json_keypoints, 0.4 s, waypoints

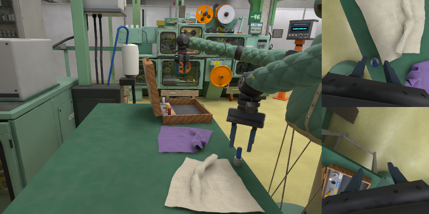R 628 -626 195, 0 0 -100, -70 -71 0, 66. L 540 235 76, 16 24 -96, 83 -56 0, 46. Base. Camera 838 861 414, -5 -95 -31, -100 4 2
{"right": {"points": [628.2, -625.9, 314.7, 658.5, -595.3, 194.7, 597.9, -656.5, 194.7]}, "left": {"points": [520.2, 205.3, 190.5, 566.9, 216.0, 75.7, 512.5, 253.1, 75.9]}, "base": [0.0, 0.0, 0.000]}

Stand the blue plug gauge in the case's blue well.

{"right": {"points": [627.8, -625.5, 315.3, 658.1, -594.8, 195.3, 597.6, -656.0, 195.2]}, "left": {"points": [518.7, 205.3, 159.4, 546.9, 228.2, 44.6, 530.4, 239.5, 44.5]}, "base": [0.1, 0.0, 0.000]}
